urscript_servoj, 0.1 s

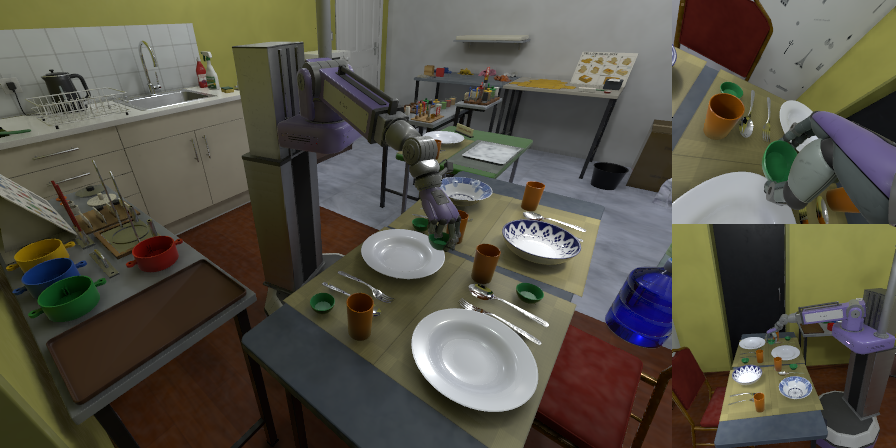R joints 33 77 18 -7 -41 10, 553 -326 124, 0 0 -100, 77 -64 0, 49, tips 14 14 122, 24 79 123, 6 77 123, -8 29 65, -17 31 56. Torso joints 693. Base. Camera 647 -1054 609, -41 74 -53, 89 46 -3
servoj([0.5774, 1.3518, 0.018, -0.1136, -0.7101, 0.1800])
rq_move(121)
set_thumb([0.014, 0.014, 0.122])
set_index([0.024, 0.079, 0.123])
set_middle([0.006, 0.077, 0.123])
set_ring([-0.008, 0.029, 0.065])
set_little([-0.017, 0.031, 0.056])
set_torso([0.693])
set_base([0.000, 0.000, 0.0000])

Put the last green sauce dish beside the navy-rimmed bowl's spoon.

servoj([0.5515, 1.3520, 0.017, -0.1296, -0.7124, 0.2057])
rq_move(163)
set_thumb([0.015, 0.030, 0.119])
set_index([0.023, 0.071, 0.122])
set_middle([0.006, 0.066, 0.120])
set_ring([-0.008, 0.029, 0.063])
set_little([-0.016, 0.031, 0.057])
set_base([0.000, 0.000, -0.0001])
